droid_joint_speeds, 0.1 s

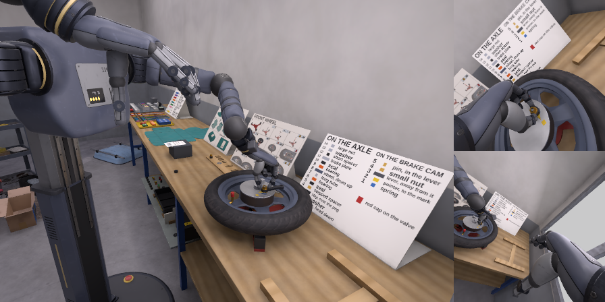R joints 87 79 -62 126 91 -59 15, 470 -241 459, 21 15 -97, 79 55 26, 96, tips 15 -11 124, 21 103 125, 4 105 126, -13 105 122, -28 103 103. L joints 78 31 -103 94 41 -81 108, 590 162 147, 0 0 -100, -84 -55 0, 8, tips 14 -30 124, 18 -62 126, 7 -44 69, -10 -41 62, -22 -41 55. Torso joints 806. Base. Camera 694 -568 523, -29 89 -34, 95 32 2

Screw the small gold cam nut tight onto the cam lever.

[0.00, 0.00, 0.00, 0.00, 0.00, 0.00, 0.00, 0.00, 0.000, 0.000, 0.000, 0.000, 0.000, 0.000, 0.000, 0.000, 0.000, 0.000, 0.000, 0.000, 0.000, 0.000, 0.000, 0.00, 0.00, 0.00, 0.00, 0.00, 0.00, 0.00, 0.95, 0.010, -0.040, -0.010, -0.005, 0.038, -0.010, 0.000, 0.000, 0.000, 0.000, 0.000, 0.000, 0.000, 0.000, 0.000, 0.000, 0.000, 0.000, 0.00]
